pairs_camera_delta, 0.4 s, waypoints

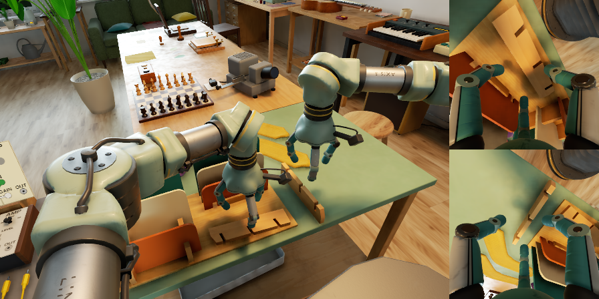R 220 38 674, 10 77 63, -94 28 -19, 69, tips 0 -43 147, 37 21 146, -37 22 146. L 50 143 644, 8 79 61, 26 57 -78, 75, tips 0 46 147, 40 -23 147, -39 -23 146. Base. Camera 574, -8 -79 -61

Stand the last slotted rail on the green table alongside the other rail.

R: position x=-25 y=-50 z=-94 rotation rx=-3.4 ry=-6.5 rz=+25.2 grip=+1 thumb thumb_x=+0 thumb_y=+0 thumb_z=+0 index index_x=+0 index_y=+0 index_z=+0 middle middle_x=+0 middle_y=+0 middle_z=+0 | L: position x=+0 y=+0 z=+0 grip=-1 thumb thumb_x=+0 thumb_y=+0 thumb_z=+0 index index_x=+0 index_y=+0 index_z=-1 middle middle_x=+0 middle_y=+0 middle_z=+0 | base forward=+0 left=+0 turn_left=+0.0
